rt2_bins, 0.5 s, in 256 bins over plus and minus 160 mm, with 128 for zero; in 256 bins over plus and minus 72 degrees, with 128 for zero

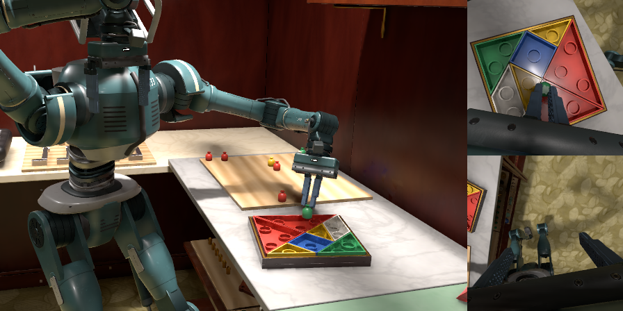R 355 -217 399, 0 0 -100, 0 -100 0, 110. L 507 256 106, 12 -41 -90, -96 -29 0, 11. Base. Camera 1242 -884 600, -63 73 -27, 75 66 3

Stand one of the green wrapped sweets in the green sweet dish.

0 128 128 128 128 128 128 0 209 100 122 128 128 128 254 128 128 128
